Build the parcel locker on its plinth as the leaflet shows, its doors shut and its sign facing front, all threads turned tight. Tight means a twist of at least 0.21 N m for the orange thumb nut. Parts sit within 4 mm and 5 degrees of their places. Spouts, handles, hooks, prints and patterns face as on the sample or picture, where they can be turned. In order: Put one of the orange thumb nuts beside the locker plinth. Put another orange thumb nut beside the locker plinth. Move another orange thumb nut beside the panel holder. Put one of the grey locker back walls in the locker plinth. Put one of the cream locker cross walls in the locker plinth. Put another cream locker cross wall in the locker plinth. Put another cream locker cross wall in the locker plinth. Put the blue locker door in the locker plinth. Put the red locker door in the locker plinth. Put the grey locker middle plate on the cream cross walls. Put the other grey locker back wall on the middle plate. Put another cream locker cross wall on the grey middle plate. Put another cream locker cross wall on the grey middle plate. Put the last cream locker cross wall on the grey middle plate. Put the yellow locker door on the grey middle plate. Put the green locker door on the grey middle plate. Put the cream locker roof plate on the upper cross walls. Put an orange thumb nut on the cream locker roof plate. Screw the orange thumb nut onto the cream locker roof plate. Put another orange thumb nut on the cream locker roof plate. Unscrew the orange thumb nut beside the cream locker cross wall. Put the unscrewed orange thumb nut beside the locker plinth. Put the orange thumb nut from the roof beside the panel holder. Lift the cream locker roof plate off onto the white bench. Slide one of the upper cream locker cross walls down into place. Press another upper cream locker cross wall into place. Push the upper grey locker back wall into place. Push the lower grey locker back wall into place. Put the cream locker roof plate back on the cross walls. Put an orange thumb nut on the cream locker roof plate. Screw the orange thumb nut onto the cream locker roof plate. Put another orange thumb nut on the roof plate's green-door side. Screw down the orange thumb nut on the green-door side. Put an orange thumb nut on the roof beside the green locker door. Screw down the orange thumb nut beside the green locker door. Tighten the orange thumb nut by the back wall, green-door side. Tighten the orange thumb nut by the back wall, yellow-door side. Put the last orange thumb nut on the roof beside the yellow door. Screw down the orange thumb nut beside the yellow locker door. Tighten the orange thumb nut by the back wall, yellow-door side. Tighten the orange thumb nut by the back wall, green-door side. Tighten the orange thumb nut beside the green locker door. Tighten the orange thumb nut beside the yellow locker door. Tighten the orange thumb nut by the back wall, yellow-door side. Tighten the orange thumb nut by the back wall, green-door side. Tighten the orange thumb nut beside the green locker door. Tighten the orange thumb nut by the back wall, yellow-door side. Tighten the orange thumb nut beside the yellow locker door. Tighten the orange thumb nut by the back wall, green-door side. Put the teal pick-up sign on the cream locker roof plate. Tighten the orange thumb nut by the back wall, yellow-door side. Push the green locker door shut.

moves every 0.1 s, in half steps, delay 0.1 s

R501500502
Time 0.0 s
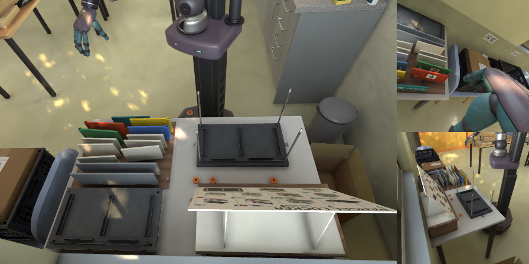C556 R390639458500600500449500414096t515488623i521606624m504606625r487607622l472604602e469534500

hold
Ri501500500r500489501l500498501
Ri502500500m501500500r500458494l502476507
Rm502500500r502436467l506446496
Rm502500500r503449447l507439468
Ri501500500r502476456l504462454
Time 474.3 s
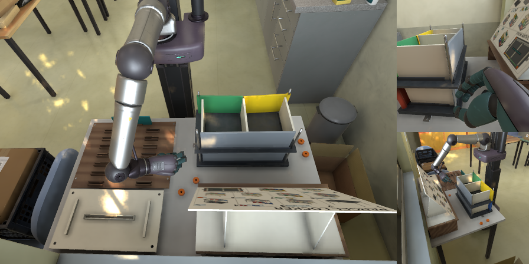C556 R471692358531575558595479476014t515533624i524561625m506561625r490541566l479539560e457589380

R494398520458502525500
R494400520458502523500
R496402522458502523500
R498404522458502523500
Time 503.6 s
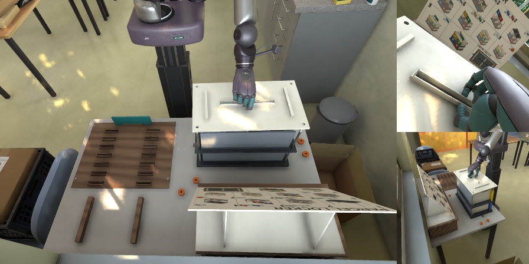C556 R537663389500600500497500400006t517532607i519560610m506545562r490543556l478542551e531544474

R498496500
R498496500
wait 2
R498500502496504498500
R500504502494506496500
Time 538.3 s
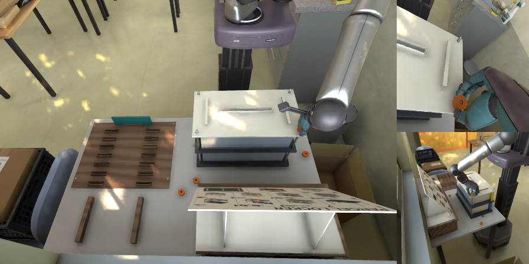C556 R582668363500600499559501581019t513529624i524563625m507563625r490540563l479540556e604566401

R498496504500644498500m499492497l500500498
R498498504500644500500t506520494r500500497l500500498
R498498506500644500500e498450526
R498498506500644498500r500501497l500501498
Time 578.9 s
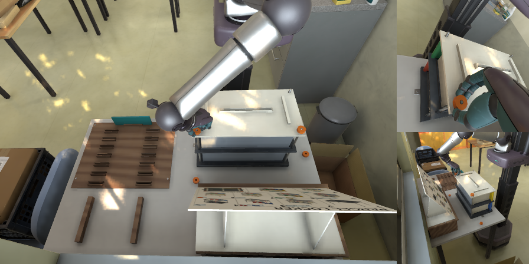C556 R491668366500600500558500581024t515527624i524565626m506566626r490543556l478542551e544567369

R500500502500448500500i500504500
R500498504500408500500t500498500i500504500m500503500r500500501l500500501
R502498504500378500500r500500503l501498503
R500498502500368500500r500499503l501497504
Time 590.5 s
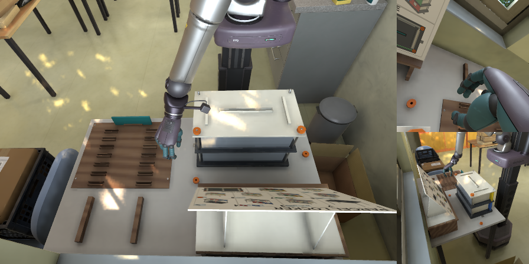C556 R472681353498600501476500403033t515523624i523570625m506571625r490540566l478539560e510548381

R524572506500390496500e434586489
R526574506500390496500e450594483
R528576508500390498500
R530576509500390498500
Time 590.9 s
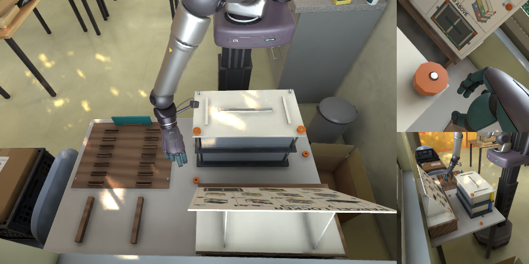C556 R476693353499600500540500408033t515523624i523570625m506571625r490540566l478539560e501563379

R530574507500390498500
R532572503500392498500
R530570497500392500500
R530570491500398500500
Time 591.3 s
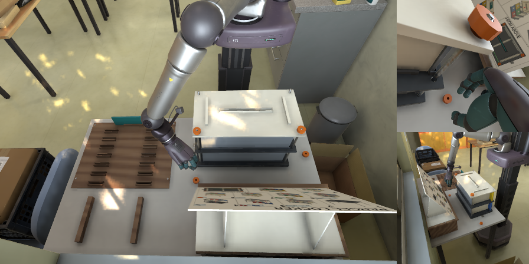C556 R481706353500600500587500450033t515523624i523570625m506571625r490540566l478539560e501581375

R530572473500420500500
R529574458500446500500
R523570458500472500500
R514562472
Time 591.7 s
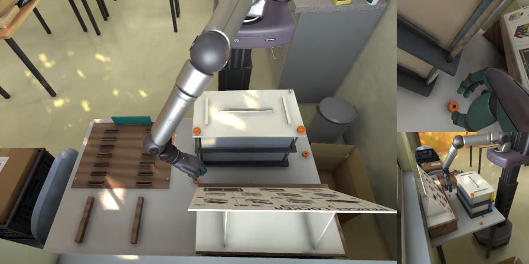C556 R485718348500600500599500486033t515523624i523570625m506571625r490540566l478539560e505598374

R506540488
hold
hold
hold
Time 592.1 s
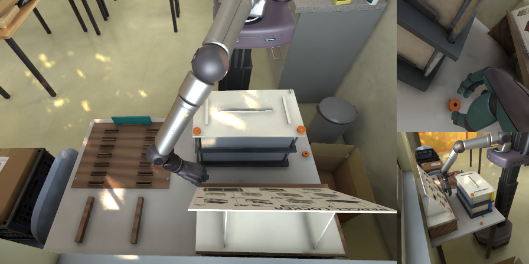C556 R486723346500600500599500488033t515523624i523570625m506571625r490540566l478539560e504603375

hold
R502512500
R504524500
R504534502
R502532502
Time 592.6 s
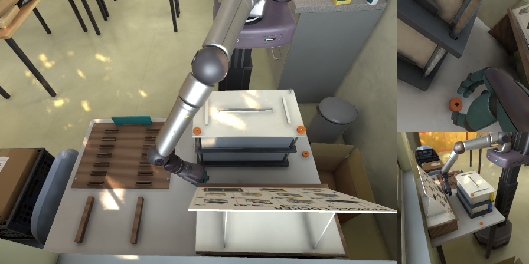C556 R486726346500600500599500488033t515523624i523570625m506571625r490540566l478539560e504605375

hold
R500510502
hold
hold
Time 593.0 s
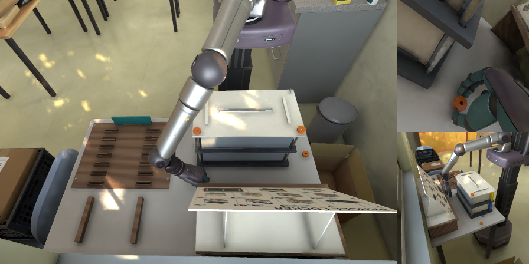C556 R487730346500600500599500488033t515523624i523570625m506571625r490540566l478539560e504610376

hold
Rt500504500i500496500m500495500
hold
Rt500504500m500495500
Rt500504500i500496500m500495500
Rt500504500m500495500
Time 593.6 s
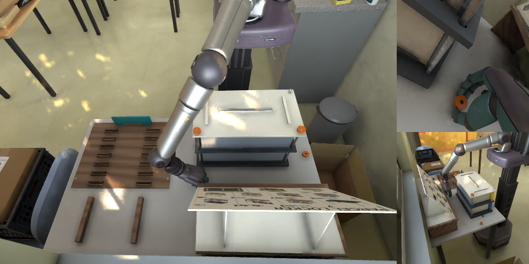C556 R487730346500600500599500488025t515527624i523566625m506566626r490540566l478539560e504609376

Rt500499500i500496500m500499500
Rt500502499i500501500m500498499
Rt500509498i500498499m500496498r500500499l501501499
Rt501516496i500496498m500493497r500500497l501501497
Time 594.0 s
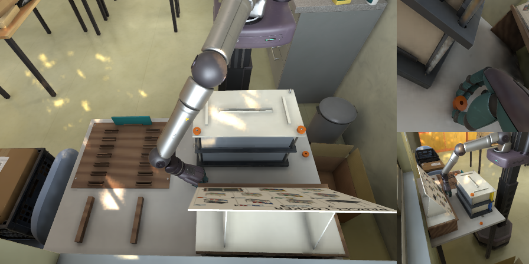C556 R487730346500600500599500488023t515526624i523565625m506564626r490540566l478539560e504609376

Rt501516496i499494498
R502494502m499492497r500500497l501500497
R500472502t501511497i499496499m499493497r500500497l501500498
R494446504500498500500l500500498
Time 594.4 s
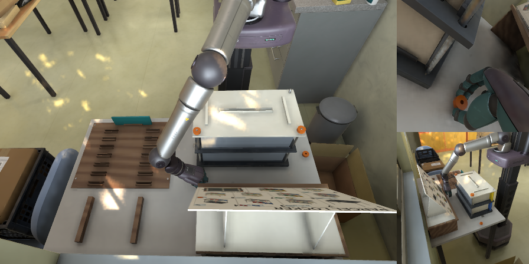C556 R487729346500600500599500488021t515529624i523564625m506564625r490540562l479540556e504608376

R470432515500494500500r500500497l500500498
R444436529500490500500t500511497l500500498
R419450543500486500500m500494498r500501497l500501498
R407460548500482500500
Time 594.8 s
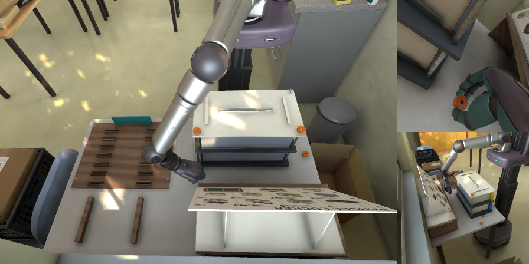C556 R481719348500600500600500491021t516528624i523564625m506564625r490540559l479540554e502601375

R411450553500476500500
R423430553500470500500r500501498l500501498
R447400547500464500500e490434498
R469380543500462500500t500513497i499495499m500492497r500501499
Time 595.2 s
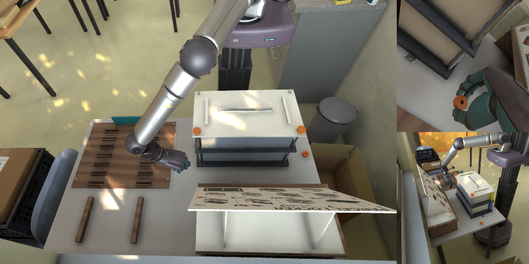C556 R466710357500600499600500506021t515528624i523564625m506564625r490541557l478541552e496596377

R491368540502460500500t500515496i499494499r500502499
R505362538502460500500t501516495i499493498m500491496
R519362538502458500500
R529362542502456500500
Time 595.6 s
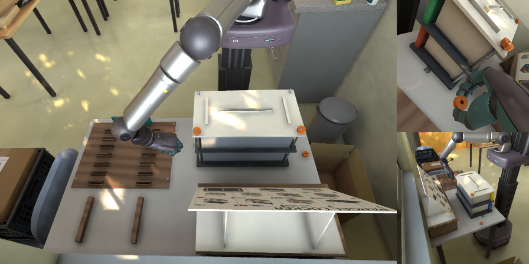C556 R464688363500600499596500528020t515529624i523563625m506564625r490543556l478541551e503578375

R543368549502454500500
R555376555502454500500
R569388561502454500500
R581404567500454500500e600392520
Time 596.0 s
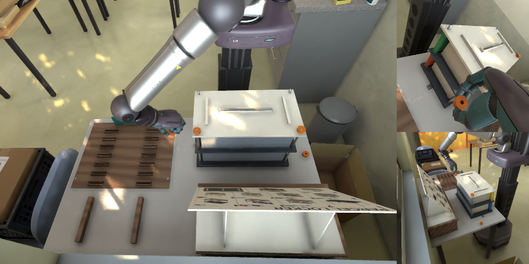C556 R471667371500600500585500552020t515529624i523563625m507564625r490543556l478541551e517559374

R591430574502456500500
R595458574502458500500
R577494557502468500500
R551518539502478500500
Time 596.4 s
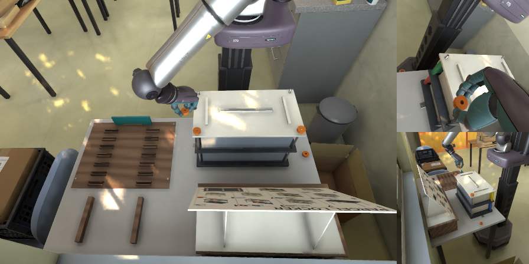C556 R485655383500600499570501572020t515529624i523563625m507564625r490543556l478541551e533545378

R524524518t501514497i500495499m499492498
R508516508500494498500t501511497i500496499m499494498
R502506504500498498500
Rm500493497
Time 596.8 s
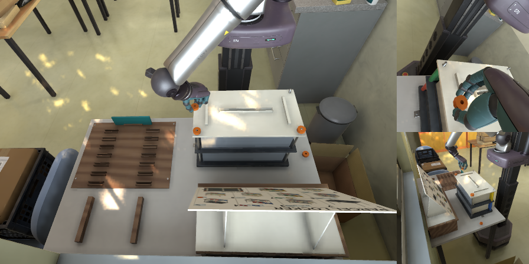C556 R490659386500600500564500576020t515529624i524564625m506564626r490543556l478541551e535546378

hold
hold
B496500500
B484501500
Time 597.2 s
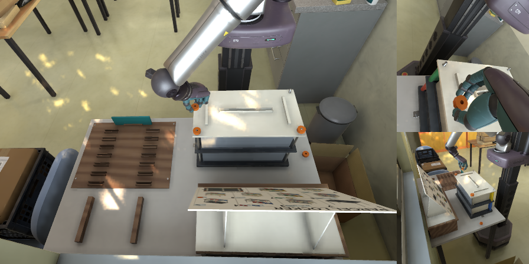C556 R490659386500600500564500577021t515528624i524564625m506564625r490543556l478541551e535546378

B467502500
B453503501
B448504501
B451504501
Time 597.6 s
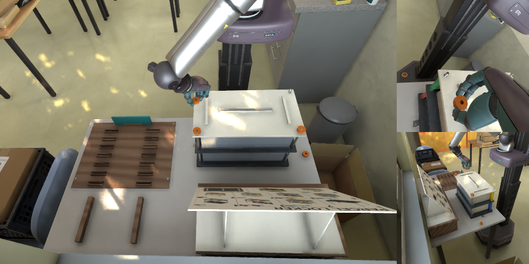C556 R491659401500600500564500577021t515528624i524564625m506564625r490543556l478541551e537545395

B463503500
B480501500
hold
hold
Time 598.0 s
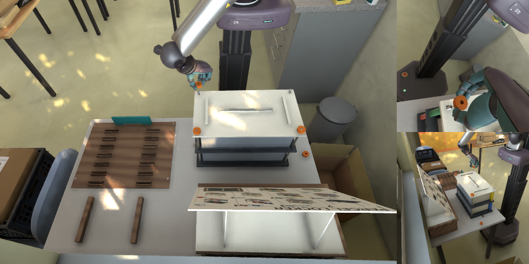C556 R493658415500600500564500577021t515528624i524564625m506564625r490543556l478541551e538546406

hold
hold
hold
hold
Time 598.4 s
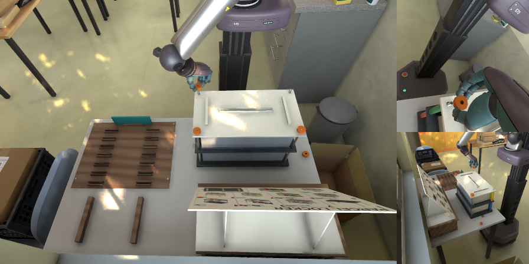C556 R493659413500600500564500577021t515528624i524564625m506564625r490543556l478541551e538546405

hold
hold
R500500502
R500504504
R498508504
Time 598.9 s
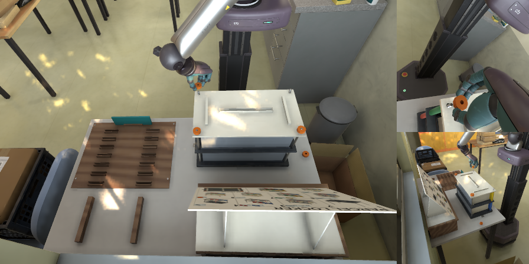C556 R493659413500600500564500577021t515528624i524564625m506564625r490543556l478541551e538546405

R498512504
R496514504
R498514504
R498514504
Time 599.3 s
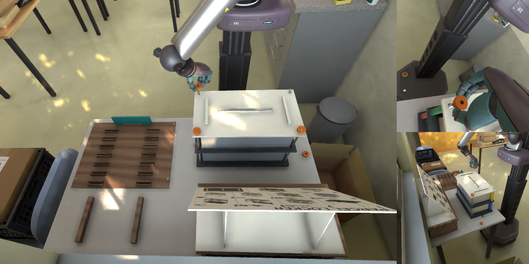C556 R493661414500600500564500577021t515528624i524564625m506564625r490543556l478541551e537547404

R498514504
R498514502
R500514502
R500514502
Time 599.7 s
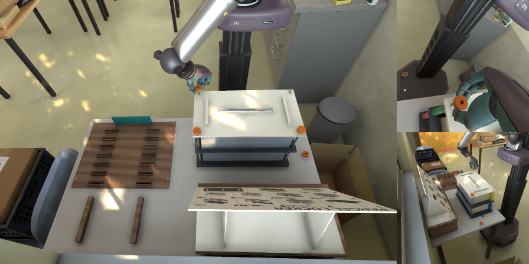C556 R492663414500600500564500577021t515528624i524564625m506564625r490543556l478541551e536549403

R500514502
R500514502
R500514502
R500514502
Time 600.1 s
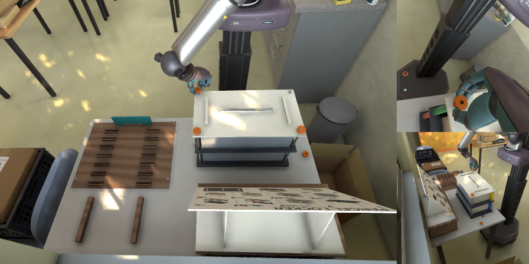C556 R492666414500600500564500577021t515528624i524563625m506564625r490543556l478541551e536551402

R500510502
R498506502
hold
hold
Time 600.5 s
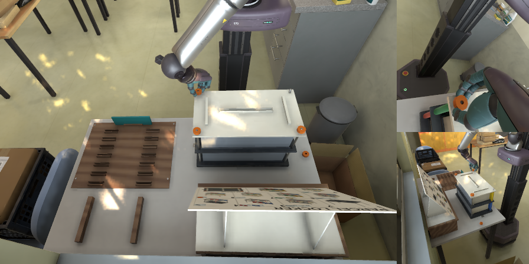C556 R493668414500600500564500577020t516529624i524564625m506564625r490543556l478541551e536552402

Rt501512497i499495498
Rt501513496i499494498m500492497
R500500502500502500500t501517495i498492497m500490496
R500498502500512500500i498492498
R502498504500532500500
R502498504500570500500t501514497i499493499m499491497
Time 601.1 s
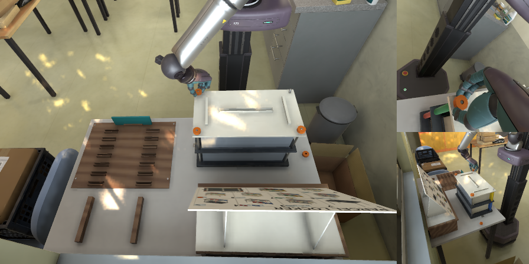C556 R493668414500600500565500576020t516529624i523564624m507564625r490543556l478541551e535552402

R502500502500606500500t501511497i500495498m499493497
R502500502498632500500i500495499
R500500502498640500500t501513497
R500498502498642500500i499496499
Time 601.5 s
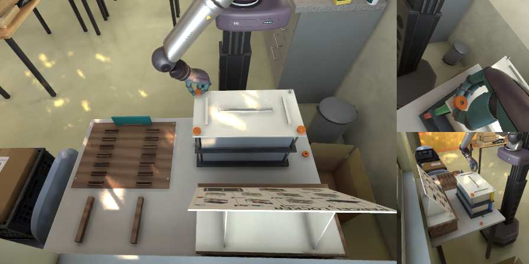C556 R493668414500600500597500524020t515528624i524563625m506564625r490543556l478541551e523550404

R500498500500642500500
R500498500500642500500
R500498500498642500500
R500498500498642500500
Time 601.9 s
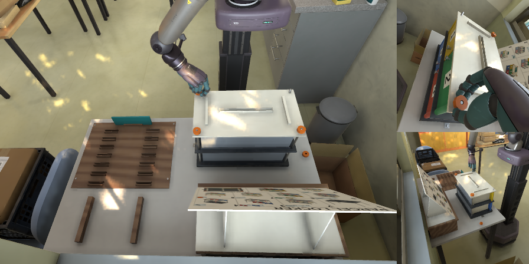C556 R493668414500600501583500444020t515528624i523563625m506564625r490543556l478541551e516545409

R500498500498642500500
R498498500498642500500t500514496i499495499m500493498e518468514
R498498502500642500500t501516495i499494498
R498498502500640502500t501518494i499493498m500492497
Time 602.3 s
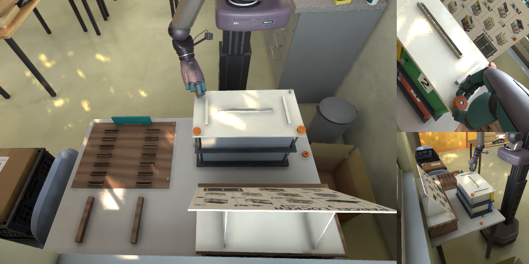C556 R493668414501600500515500401020t515528625i523563625m506564625r490543556l478541551e517539413

R498498502500638502500m500491497
R498498502500636502500e612482490
R496498504500636502500
R496498504500636502500
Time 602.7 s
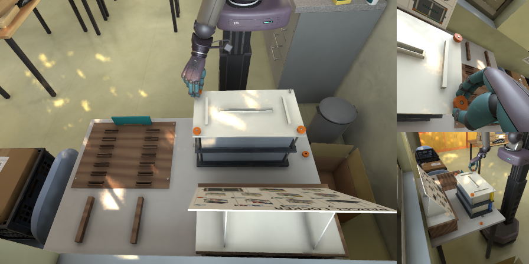C556 R493668414501600500439500421020t515528624i524563625m507564625r490543556l478541551e533536412

R496498506500636502500
R498500506500630502500
R500500506500622500500
R502500500498618498500e734642511
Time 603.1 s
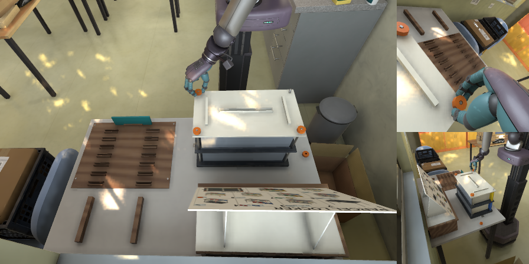C556 R492668414500600501401500486020t518528624i524563625m507562625r490543556l478541551e564541412

R502498500498620498500t497519494m499494497e684660508
R500498500500628500500e612650496
R498498502504636502500t498517495m500491497
R498498502504640502500
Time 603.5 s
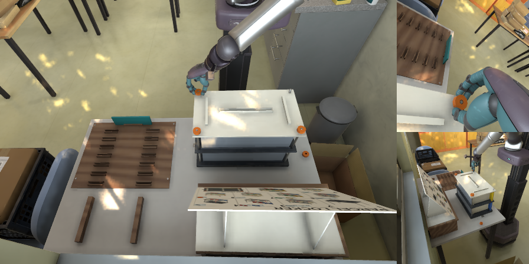C556 R493668414501600498416502554020t516529624i524564625m506564625r490543556l478541551e587565411

R498498504504642500500
R498498504502642498500
R498498504502642498500
R498498504500642498500
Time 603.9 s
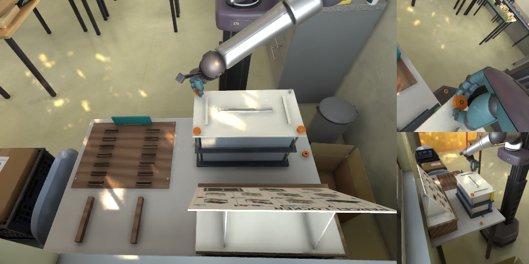C556 R493668414499600499483501599020t515529624i524563625m507564626r490543556l478541551e573573402

R500498504500642498500t500514496i499494498m499492497e373506460
R500498504500632498500t501512497i499496499m499493497
R500498502500592498500
R500498502500548498500t502514496i499495498m499492497
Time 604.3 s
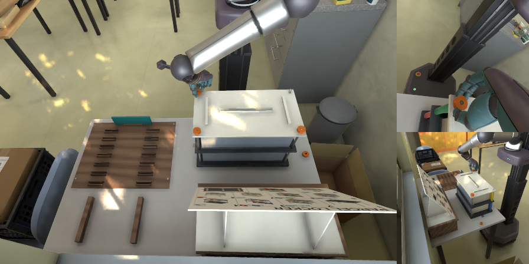C556 R493668414499600500559500581020t514528624i524563625m507564626r490543556l478541551e554574396

Rt502513497i499496499m500493498
hold
Rt502514496m500493497
Rt501515496i499494498m499492497
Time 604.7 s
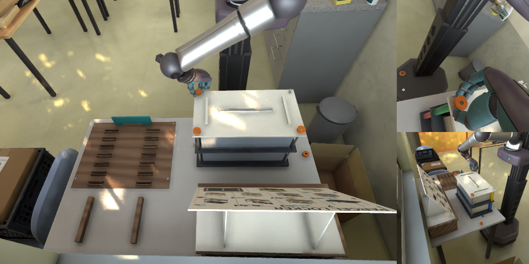C556 R493668414500600500569500573021t515528624i524563625m507564626r490543556l478541551e552573396

Rt501507498i499497499m500496498
R500498502500498500500t500499500i500501500m500501500
R500498502500496500500t500497500i500503500m500503500
R500498502500492500500t500496500i500505500m500504500
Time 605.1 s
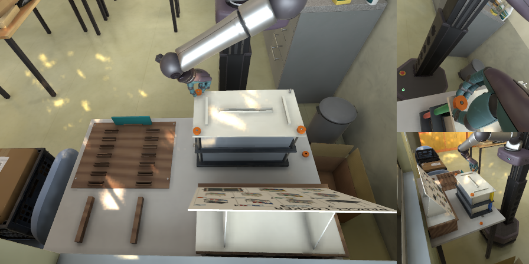C556 R493668414500600500568500573024t515526624i524564625m507566626r490543556l478541551e552573396

R500498502500464500500t500495500i500506500m500506500r500498502l500499502
R500498502500422500500t500497500i500504500m500504500r500499504l500499503e574506513
R500500502500384500500t500499500r500498507l501497504
R502500502500366500500l501499505
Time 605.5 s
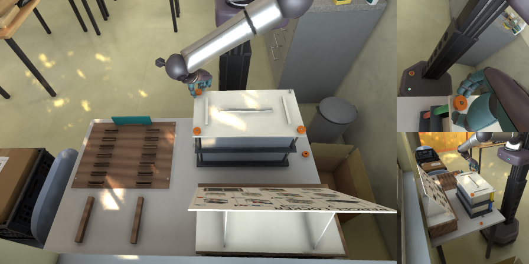C556 R493668414500600500538500592033t515523624i524570625m507571626r490542560l478540554e561574398

R502498502500360500500r500500504e629496546
R500498502500358500500r500500502l500500503
R498498502500356502500r500500502
R498500502500356502500l500500502
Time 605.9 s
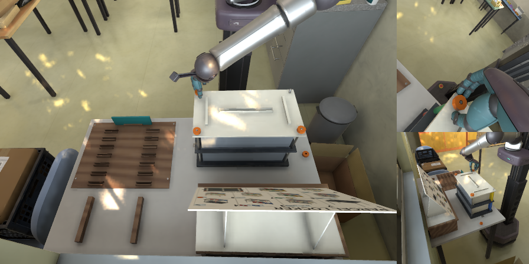C556 R493668414501600499459501591033t515523624i524570625m507571626r490541564l478539558e581571406

R498498502500360502500r500500502
R500498504500368502500r500499501
R498498504500374502500
R498500506500378502500
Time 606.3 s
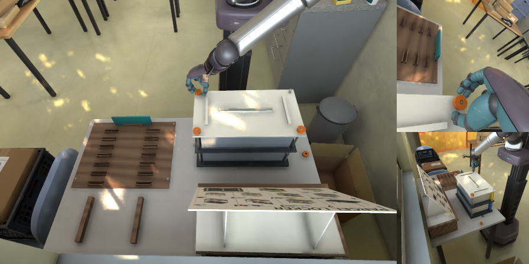C556 R493668414501600500406501535033t515523624i524570625m507571626r490540566l478539559e584557413

R496498506500380502500e304356494
R496496502500376502500
R500494496498370500500
R504496494496366498500
